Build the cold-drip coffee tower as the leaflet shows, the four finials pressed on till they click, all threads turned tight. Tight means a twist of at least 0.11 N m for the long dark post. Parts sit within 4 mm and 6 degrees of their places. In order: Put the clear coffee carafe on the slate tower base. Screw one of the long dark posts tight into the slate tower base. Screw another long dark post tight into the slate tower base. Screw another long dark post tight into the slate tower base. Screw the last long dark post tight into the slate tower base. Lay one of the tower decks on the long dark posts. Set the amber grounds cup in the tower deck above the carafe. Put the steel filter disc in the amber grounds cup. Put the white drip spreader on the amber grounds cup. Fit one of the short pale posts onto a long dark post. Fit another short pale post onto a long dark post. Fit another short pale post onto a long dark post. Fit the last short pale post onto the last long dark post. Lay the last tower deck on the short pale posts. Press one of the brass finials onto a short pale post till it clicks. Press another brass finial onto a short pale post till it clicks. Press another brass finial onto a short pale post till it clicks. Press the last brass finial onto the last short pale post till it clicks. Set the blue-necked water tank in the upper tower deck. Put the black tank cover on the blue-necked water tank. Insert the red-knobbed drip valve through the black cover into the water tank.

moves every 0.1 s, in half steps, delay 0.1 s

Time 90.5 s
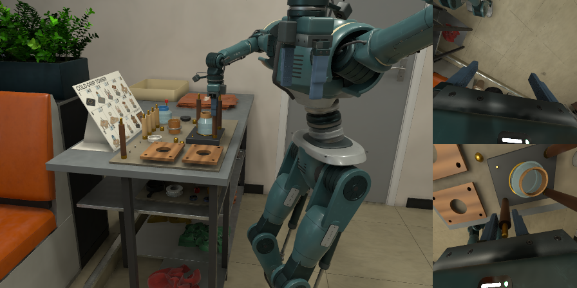C520 R500599608500600500504500600031e551528662 L541533413499600499525500403110e615492411

R500500500500388500500
R498500501500386500500
R501500502502388499500
R500500500500388500500e502502499
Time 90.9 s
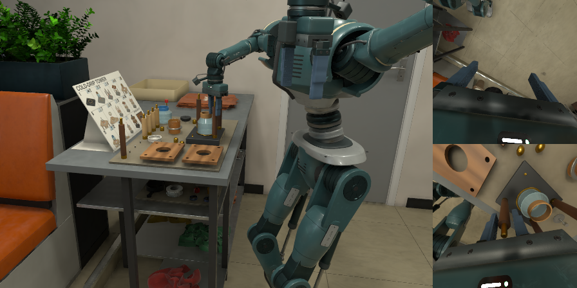C520 R500599608500600500426500568031e550528662 L541533413499600499525500403110e615492411

R500500500500386500500
R500500500500386500500
R500500500500386500500
R500500500500388500500
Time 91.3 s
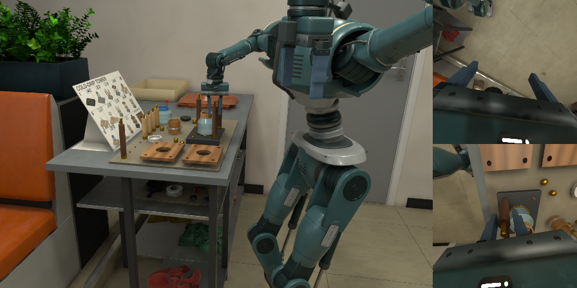C520 R500599608501600500401501488031e550528662 L541533413499600499525500403110e615492411

R500500500500388500500e502502499
R500500500500388500500
R500500500500386500500
R500500500500386500500
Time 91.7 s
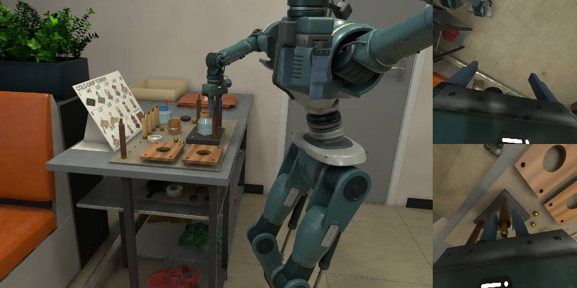C520 R500599608500600500445501417031e550527662 L541533413499600499525500403110e615492411

R500500500501388502500e500504500 Le502500499
R500500500501394502479
R500500500500432500500
R500500500502484499473
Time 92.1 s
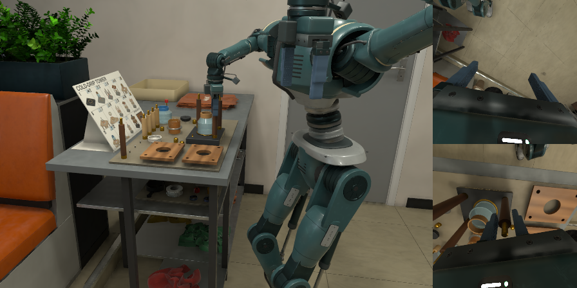C520 R500599608499600501526501404027e550527662 L541533413499600499525500403110e615492411

R498500501502544499500
R500500503500592500500
R500500500500610500500
R500500500500614500500e502504499
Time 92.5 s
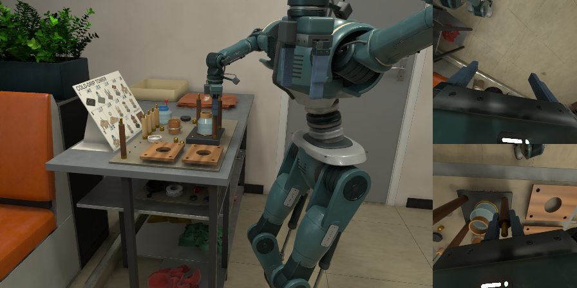C520 R500599608500600501501501400021e550527662 L541533413499600499525500403110e615492411

R500500500500614500500
R500500500500612500500
R500500500500614500500
R499500498500616500500e503506500 Le502500499
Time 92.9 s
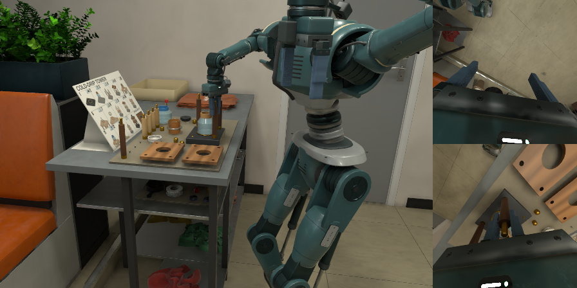C520 R500599608500600501425501434021e550527662 L541533413499600499525500403110e615492411

R499500498498614501500
R499500498498614501500
R499500498498614501500
R499500498498614501500
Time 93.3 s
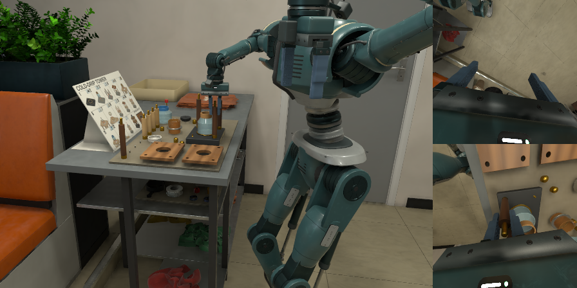C520 R500599608501600501401501516021e550528662 L541533413499600499525500403110e615492411

R497500500498614501500e504504499
R497500500498612501500
R497500500498614501500
R496500498498616501500
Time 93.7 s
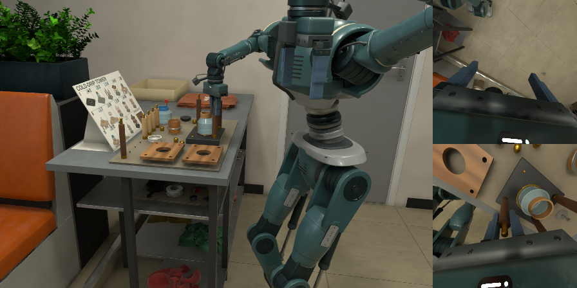C520 R500599608501600500448500586021e550528662 L541533413499600499525500403110e615493411

R497500500498614501500e503506500 Le502500499
R497498500498612501500
R496498501500614503500
R496498501501614502500
